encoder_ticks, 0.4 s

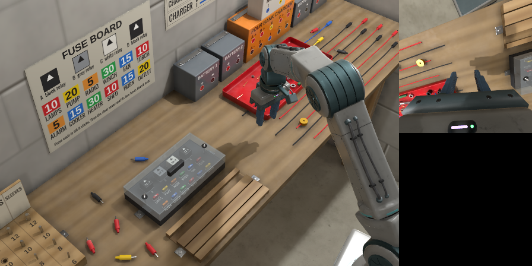R joints 15 37 -26 91 19 57 -26, 523 -305 110, 0 0 -100, 36 93 0, 43. Torso joints 497. Base. Camera 124 705 1150, 37 -59 -72, -84 -54 1
2221,2464,1748,3078,2259,2698,1748,43,497,0,0,2048

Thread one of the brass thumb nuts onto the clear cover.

2388,2494,1809,3026,2228,2700,1365,43,495,0,0,2048
